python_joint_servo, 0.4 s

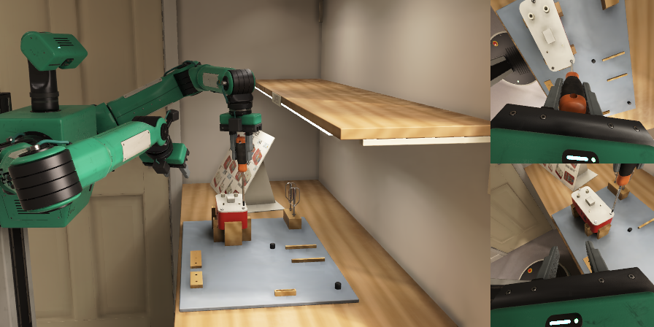R joints 106 64 -92 138 -76 43 1, 419 -96 252, 20 74 -64, 96 -27 -1, 46. L joints 116 18 -100 87 -67 89 -49, 593 22 271, 3 1 -100, 90 -44 2, 32. Torso joints 608. Base. Camera 595 -1499 577, 0 98 -21, 100 -1 -1
right.servo_j([1.856, 1.112, -1.599, 2.413, -1.326, 0.755, 0.016])
right.gripper.move(0.046)
left.servo_j([2.024, 0.315, -1.746, 1.518, -1.173, 1.561, -0.858])
left.gripper.move(0.032)
torso.move(0.608)
base.move(0.000, 0.000, 0.000)

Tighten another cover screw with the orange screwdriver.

left.servo_j([1.978, 0.324, -1.694, 1.527, -1.220, 1.587, -1.338])
left.gripper.move(0.023)
